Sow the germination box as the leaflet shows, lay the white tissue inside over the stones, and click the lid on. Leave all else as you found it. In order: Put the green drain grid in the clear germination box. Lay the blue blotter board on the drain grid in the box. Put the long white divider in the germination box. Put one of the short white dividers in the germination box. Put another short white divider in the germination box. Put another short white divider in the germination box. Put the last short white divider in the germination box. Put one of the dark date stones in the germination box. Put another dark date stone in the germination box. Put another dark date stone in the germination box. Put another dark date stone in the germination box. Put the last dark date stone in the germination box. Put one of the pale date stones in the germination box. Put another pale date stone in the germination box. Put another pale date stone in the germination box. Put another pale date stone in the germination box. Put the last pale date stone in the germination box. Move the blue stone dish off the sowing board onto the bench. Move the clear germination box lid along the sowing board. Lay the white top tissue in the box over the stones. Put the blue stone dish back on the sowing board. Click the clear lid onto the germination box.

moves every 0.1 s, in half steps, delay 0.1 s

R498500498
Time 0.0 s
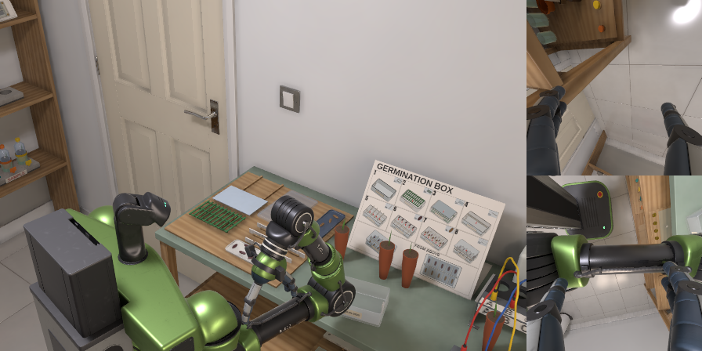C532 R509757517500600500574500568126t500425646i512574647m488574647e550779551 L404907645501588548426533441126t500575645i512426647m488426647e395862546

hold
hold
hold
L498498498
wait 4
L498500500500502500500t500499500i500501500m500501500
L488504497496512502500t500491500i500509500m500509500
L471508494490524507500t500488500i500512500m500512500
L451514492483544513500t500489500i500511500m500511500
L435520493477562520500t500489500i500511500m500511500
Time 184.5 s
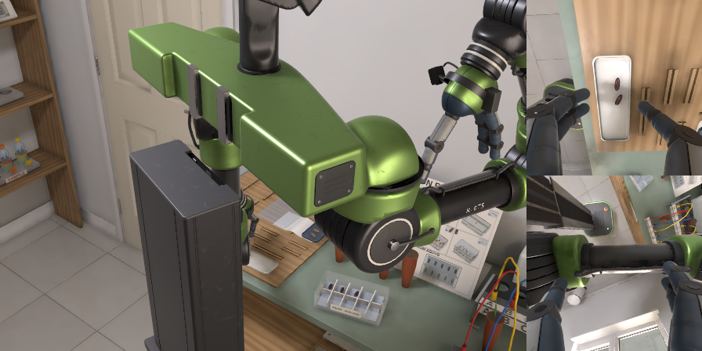C532 R581619453500600500584500554126t500425646i512574647m488574647e627641479 L487800632500600500571500571063t500540646i512461647m488460647e484728535

Lt500488500i500512500m500512500
L500500500500504500500t500488500i500512500m500512500
Lt500488500i500512500m500512500
L500500498t500489500i500511500m500512500
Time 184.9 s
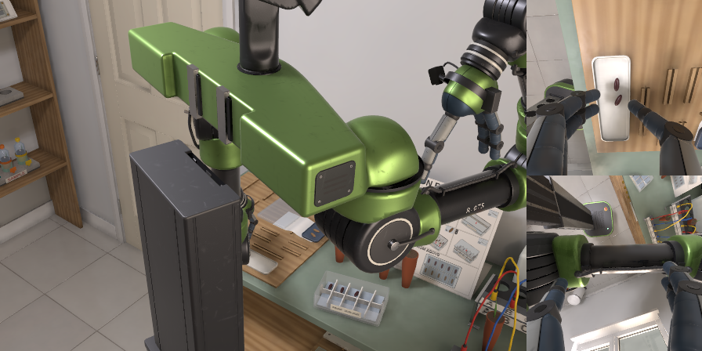C532 R581619453500600500584500554126t500425646i512574647m488574647e627641479 L487800633499600500571501570035t500526646i512474647m488474647e484728536

L500500498500502500500t500496499i500503499m500503499
L500500498498502502500t500497500i500503500m500503500
L500500498t500498499m500502499
L500500498498504502500t500494498i500505499m500505499
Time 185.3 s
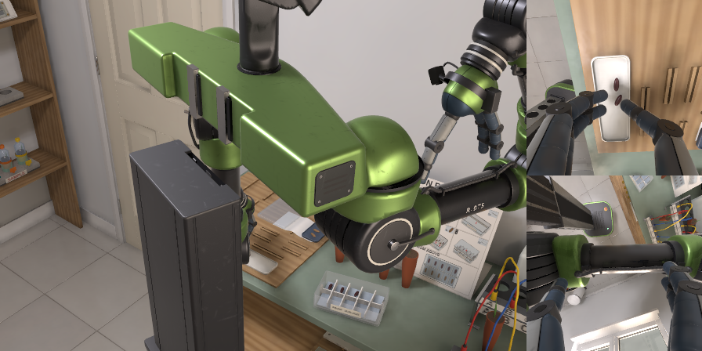C532 R581619453500600500584500554126t500425646i512574647m488574647e627641479 L488800633499600499572501569018t500517645i512483646m488482646e484728536

Lt500499500i500501500m500501500
L500500498t500497499i500502499m500502499
L500500498500502500500t500502502i500500501m500500501
Lt500499500i500501500m500501500
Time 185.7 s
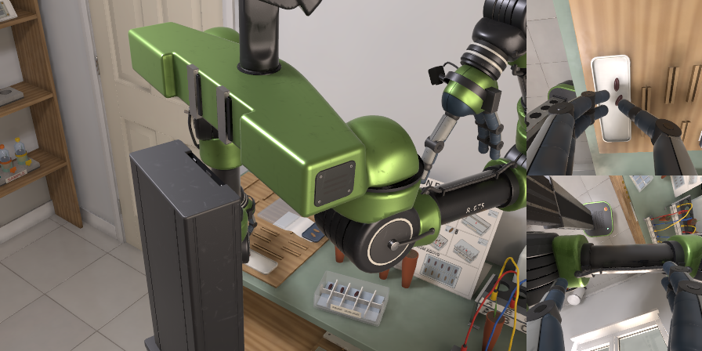C532 R581619453500600500584500554126t500425646i512574647m488574647e627641479 L488800633498600498573502568012t500514644i512485646m488485646e484728537

L500500498500502500500t500497499i500503499m500503499
Lt500501500i500501500m500501500
L500500498500502500500
Li500499501m500499501
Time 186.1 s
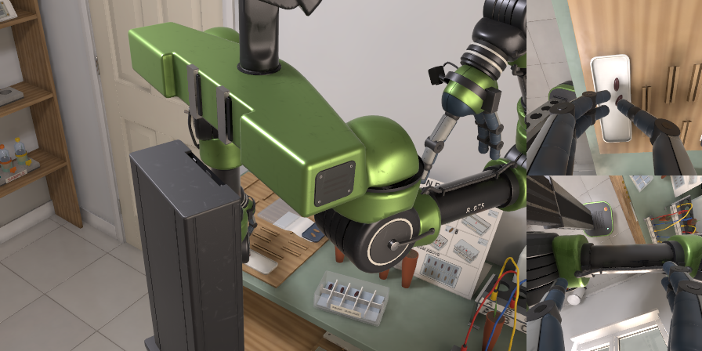C532 R581619453500600500584500554126t500425646i512574647m488574647e627641479 L488801632498600498574503567008t500513644i512487646m488487646e484728537

hold
hold
L498500500500502500500
hold
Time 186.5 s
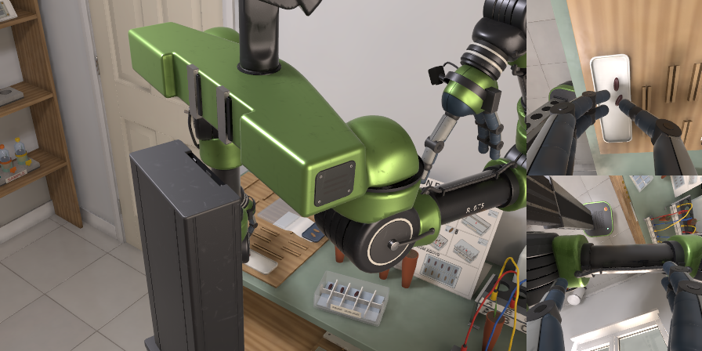C532 R581619453500600500584500554126t500425646i512574647m488574647e627641479 L488801632498600498575503567012t500515645i512486647m488486646e484728537

hold
L500498498
hold
hold
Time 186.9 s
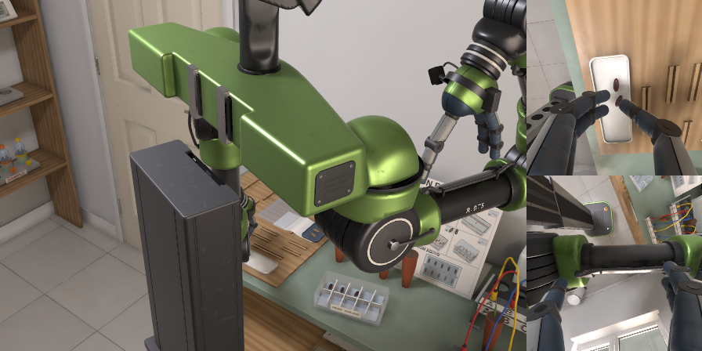C532 R581619453500600500584500554126t500425646i512574647m488574647e627641479 L488801633498600498575503566012t500515645i512486647m488486647e484728538

hold
L492518505
L487538511
L487548513
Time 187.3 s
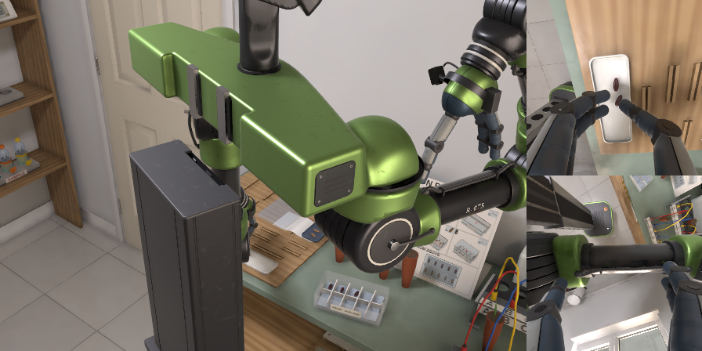C532 R581619453500600500584500554126t500425646i512574647m488574647e627641479 L487802633498600498575503566012t500515645i512486647m488486647e484728539

L489544511
L492534505
L494524500
hold
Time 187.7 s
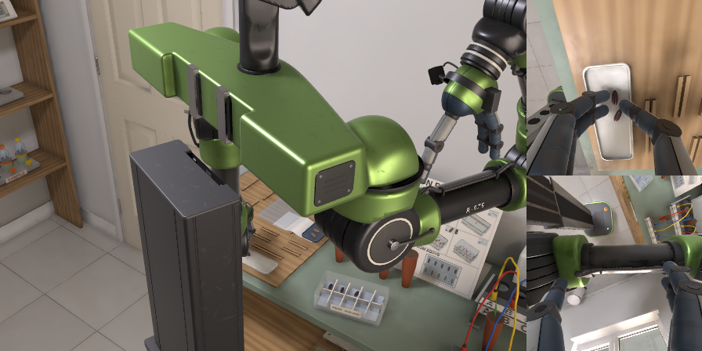C532 R581619453500600500584500554126t500425646i512574647m488574647e627641479 L486809635498600498575503566012t500515645i512486647m488486647e483727542

hold
hold
hold
hold
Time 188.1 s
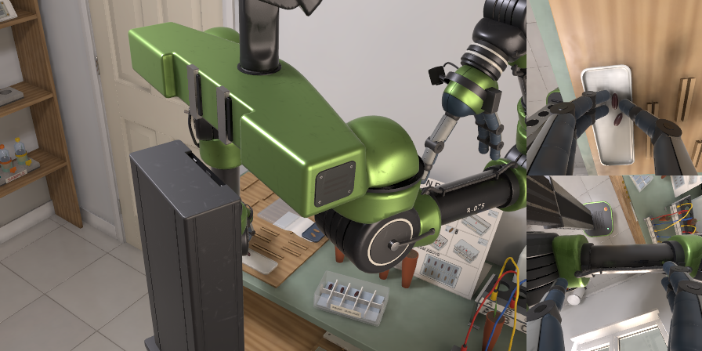C532 R581619453500600500584500554126t500425646i512574647m488574647e627641479 L486810635498600499575502566012t500515645i512486647m488486647e483727543

Lt500496501i500505500m500505500
hold
Li500505500m500505500
L498504496t500495500i500506500m500505500
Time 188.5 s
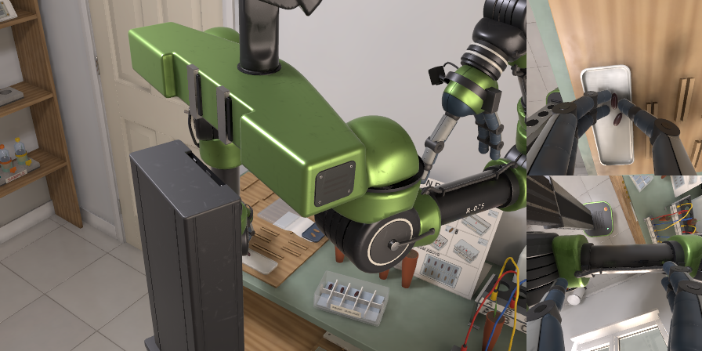C532 R582619453500600500584500554126t500425646i512574647m488574647e627641479 L486810635498600499575502566007t500513646i512489647m488489647e483727543

L498504496498500502500t500494500i500505500m500505500
Li500505500m500505500
Lt500498499i500502499m500502499
Lt500496497i500504497m500503498
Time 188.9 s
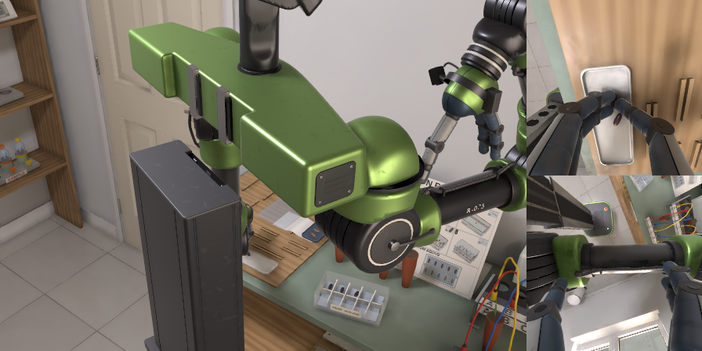C532 R582619453500600500584500554126t500425646i512574647m488574647e627641479 L486810635498600498575503566000t500509646i512493647m488493647e483727543

L500502496
L500494496
L500484496i500502499
L498474496
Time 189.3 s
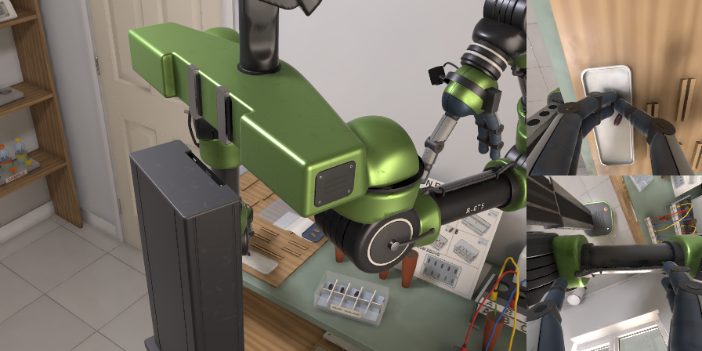C532 R581619453500600500584500554126t500425646i512574647m488574647e627641479 L486810635497600498575503566000t500508644i512494646m488493646e483727543

L498464496i500502499
L498456498
L500460498i500502500
hold
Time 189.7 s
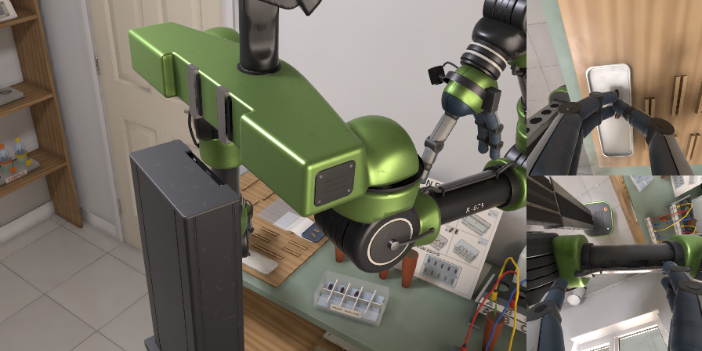C532 R581619453500600500584500554126t500425646i512574647m488574647e627641479 L486804635497600498575504566000t500506644i512495645m488495646e484727541

L500488498
Lt500498500
Lm500502499
hold
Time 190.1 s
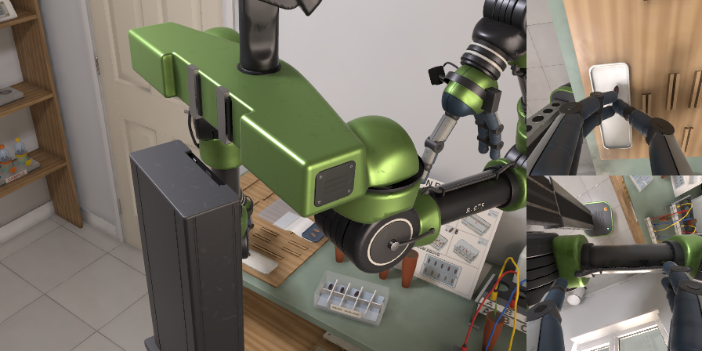C532 R581619453500600500584500554126t500425646i512574647m488574647e627641479 L486802635497600498575504566000t500506644i512496646m488495646e484727540

L500502498500498500500
L500516500502492498500t500501500i500499500m500499500
L500532500502484498500t500506501i500494501m500494501
L498538500502484498500t500509501i500491501m500491501
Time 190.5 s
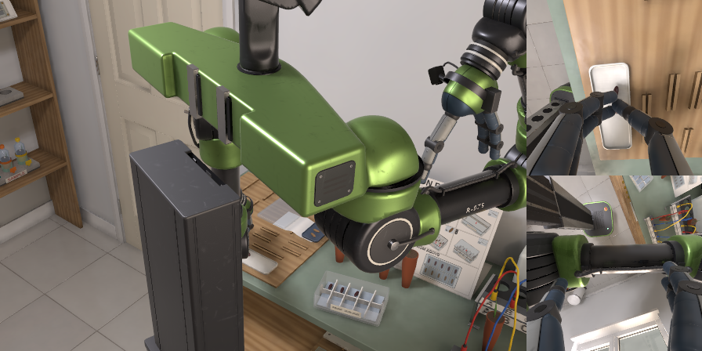C532 R581619453500600500584500554126t500425646i512574647m488574647e627641479 L486804635498600498573503568000t500506644i512495646m488495645e484727541

L498536498500488500500t500508501i500491501
L498528498500494500500
L496520496
Lt500501500
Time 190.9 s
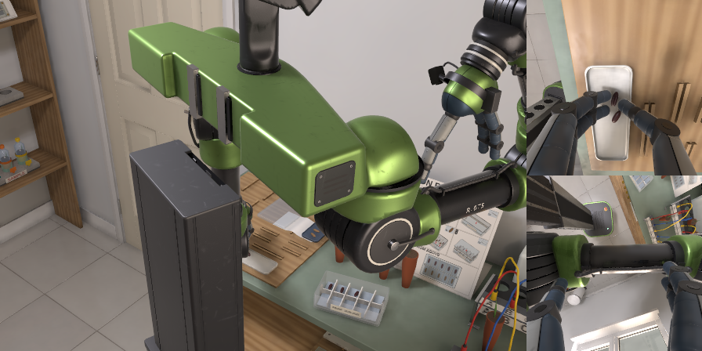C532 R581619453500600500584500554126t500425646i512574647m488574647e627641479 L486809635498600498569503572010t500514645i512487647m488487646e484727541

L498504496
hold
hold
hold
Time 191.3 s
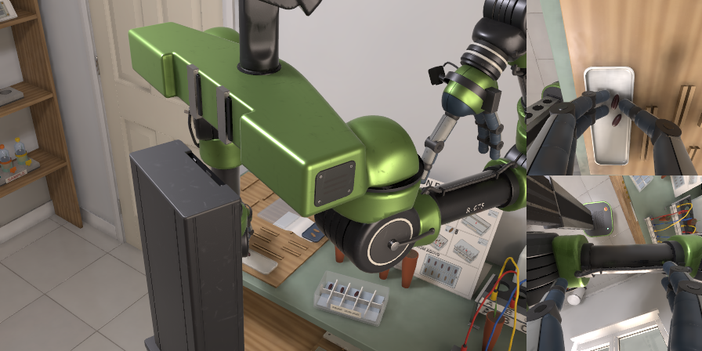C532 R581619453500600500584500554126t500425646i512574647m488574647e627641479 L485810635498600498569503573012t500515645i512486647m488486646e484727542

Lt500501501
hold
hold
L498500496t500496500i500506499m500504500
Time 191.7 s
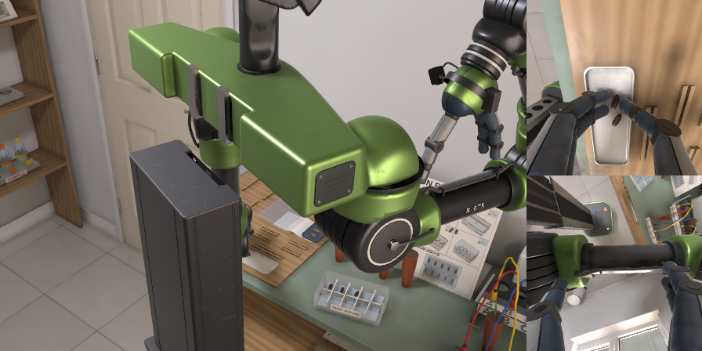C532 R581619453500600500584500554126t500425646i512574647m488574647e627641479 L485810635498600498569502573012t500515645i512486647m488486646e484727542

Lt500495500
Lt500495500i500506500m500504500
Lt500495500i500505500m500505500
Lt500495500i500504500
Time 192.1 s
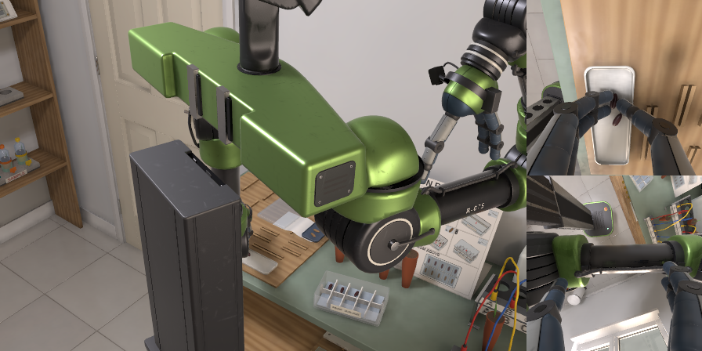C532 R581619453500600500584500554126t500425646i512574647m488574647e627641479 L485810635498600498569503573003t500510645i512491647m488490646e484727541

Lt500501500i500500499m500505500
Lt500498499i500502499m500502499
Lt500495497i500504498m500503498
L500498500m500502498
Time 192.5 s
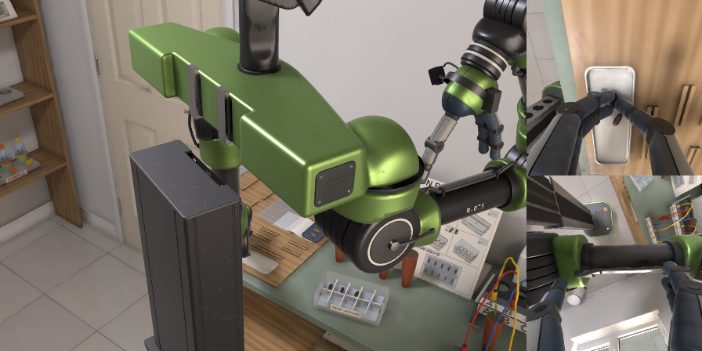C532 R581619453500600500584500554126t500425646i512574647m488574647e627641479 L485810635498600498569503573001t500510646i512492646m488492647e484727541

L500490500t500494498m500503499
L500482498t500496499
L498472498i500503499m500502499
L498464498
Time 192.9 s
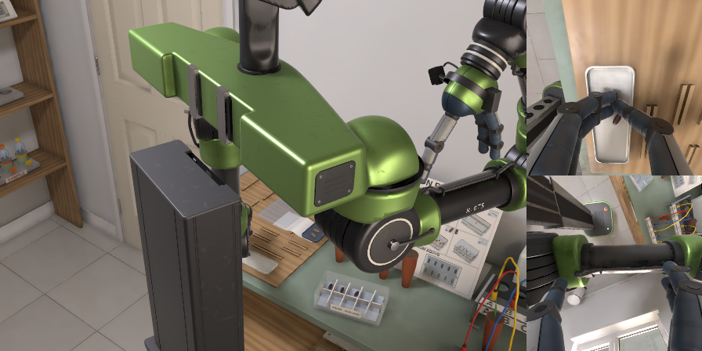C532 R581619453500600500584500554126t500425646i512574647m488574647e627641479 L485809635498600498569503573000t500505644i512494646m488494646e484727541

L498456498t500500499i500501500m500499500
L500460498t500501500
hold
L500488498
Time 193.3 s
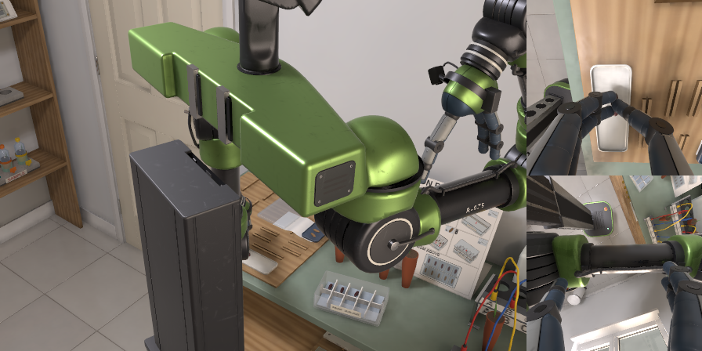C532 R581619453500600500584500554126t500425646i512574647m488574647e627641479 L485803635498600498569503573000t500506644i512494646m488494645e484728539

hold
Lt500499500
Li500501500m500501500
hold
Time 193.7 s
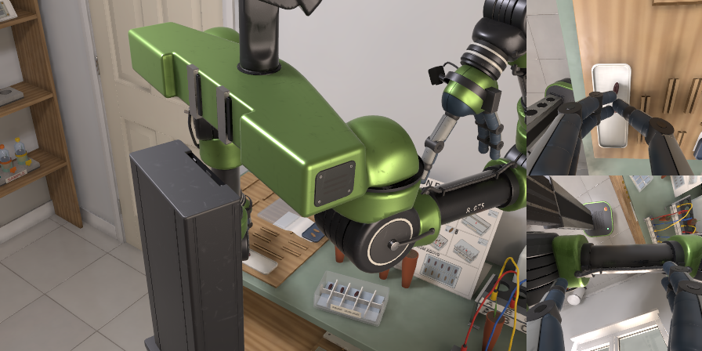C532 R581619453500600500584500554126t500425646i512574647m488574647e627641479 L485802635498600498569503573000t500506644i512495646m488493646e484728539

Lt500509503i500492503m500491503
Lt500523507i500475506m500470507
Lt500547507i500450506m500451506
Lt500553502i500446501m500449501
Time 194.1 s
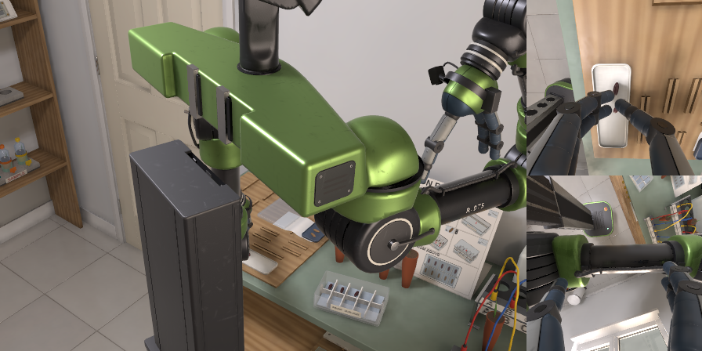C532 R581619453500600500584500554126t500425646i512574647m488574647e627641479 L485802635498600498569503573010t500514647i512488649m488485649e484728539

Lt500545496
Lt500529493i500476494m500475494
Lt500515495i500485495m500485495
hold
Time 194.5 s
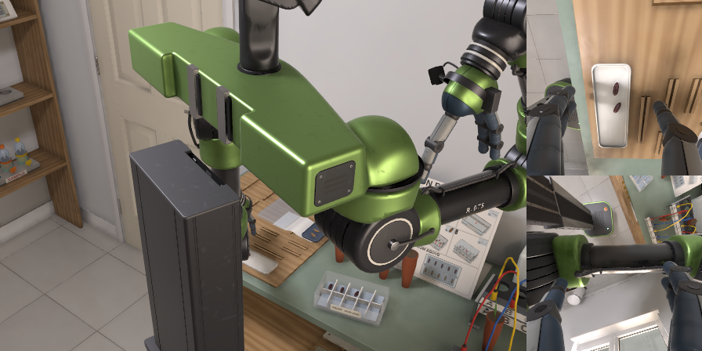C532 R581619453500600500584500554126t500425646i512574647m488574647e627641479 L485802635498600498569503573116t500568648i512436650m488435650e484728539

Lt500498499i500499498m500500498
Lt500489499i500510499m500510499
L500500498500502500500t500489500m500511500
Lt500489499i500510499m500511499
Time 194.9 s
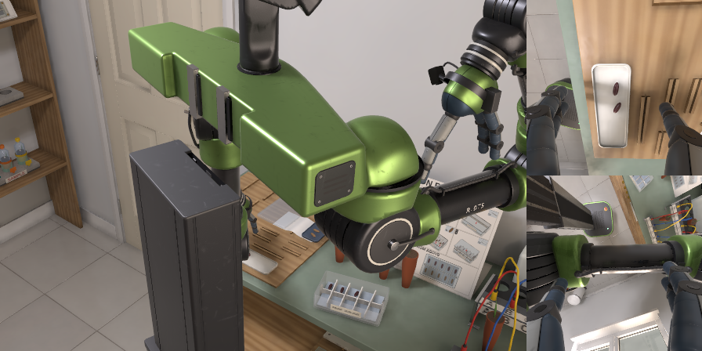C532 R581619453500600500584500554126t500425646i512574647m488574647e627641479 L485802635498600498569503573122t500570646i512431647m488431647e484728539

L500500496500504500500t500489500i500511500m500511500
Lt500489500i500512500m500511500
L500500496502504500500t500488500i500512500m500512500
L500500496502504498500t500488499i500512499m500512499
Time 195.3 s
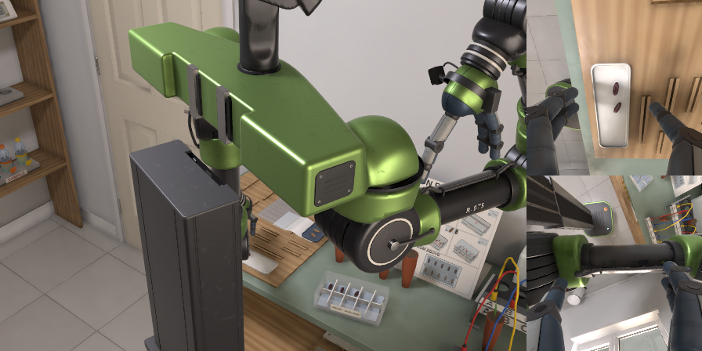C532 R581619453500600500584500554126t500425646i512574647m488574647e627641479 L486802635498600498570503571094t500556646i512445647m488445647e484728539

L500500496502504498500t500488495i500512494m500512494
L500500496500506498500t500488489i500512489m500512489
L502502496500506500500t500487485i500513485m500513485
L502502498500506500500t500489488i500511489m500511489
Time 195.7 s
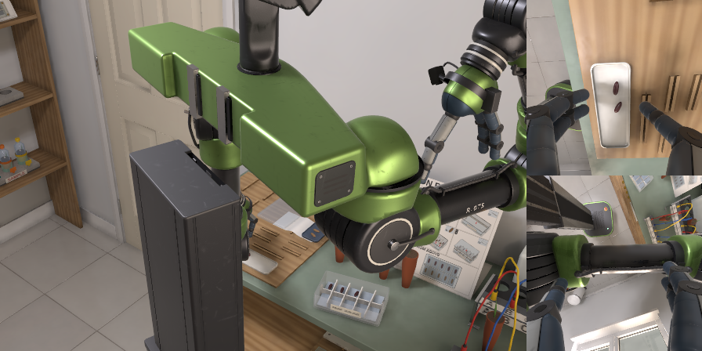C532 R581619453500600500584500554126t500425646i512574647m488574647e627641479 L486802634499600499572502570063t500541641i512461642m488461642e484728539

L502502496500506500500t500489493i500510494m500510494
L500500496502508500500t500490498i500510498m500510498
L500500494502508500500t500488499i500513499m500513499
L502502494500508500500t500488500i500512500m500512500
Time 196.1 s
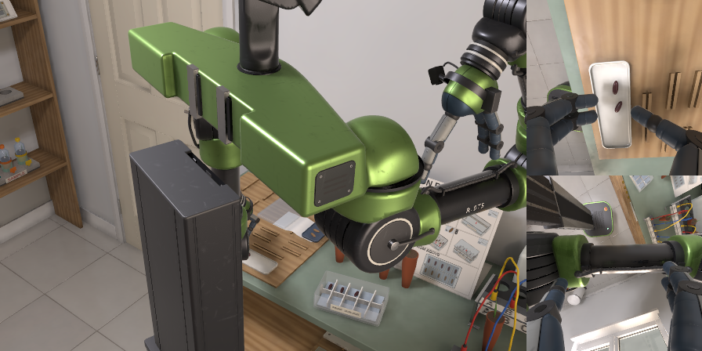C532 R581619453500600500584500554126t500425646i512574647m488574647e627641479 L486803634499600499574502567037t500528630i512474631m488474631e484728539

L502502496500508498500t500498499i500502499m500502499
L502502496500508498500t500498500i500502500m500502500
L502502496502508498500t500499500i500501500m500501500
L502502496502508500500t500495499i500504500m500504500
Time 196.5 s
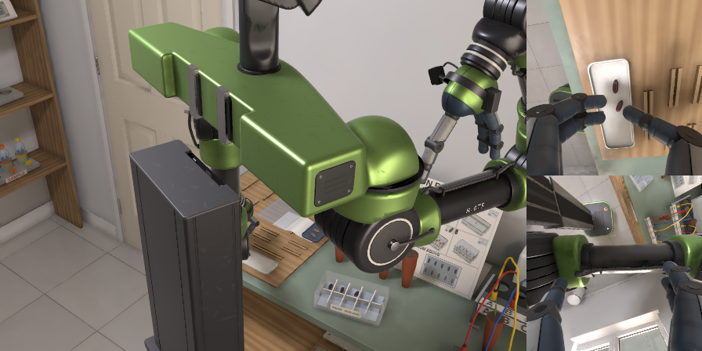C532 R581619453500600500584500554126t500425646i512574647m488574647e627641479 L486803634499600499577501563021t500520629i512482630m488482630e484728539

L502502496500508500500t500500501i500501500m500500501
L502502496500508500500t500498499i500502499m500502499
Lt500499500i500501500m500501500
L500500496502506500500t500498499m500502499
